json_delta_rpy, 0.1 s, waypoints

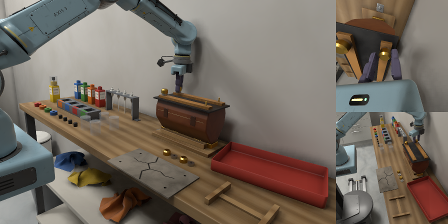R 691 -78 185, 0 1 -100, 90 44 0, 33. Base. Camera -26 -654 350, 72 63 -28, 67 -74 5

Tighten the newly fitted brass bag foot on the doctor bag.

{"arm": {"position": {"x": -8.4, "y": 7.7, "z": -0.3}, "rotation": {"roll": 0.0, "pitch": -0.2, "yaw": 42.2}, "grip": 0.44}, "base": {"forward": -0.1, "left": -0.4, "turn_left": 0.0}}
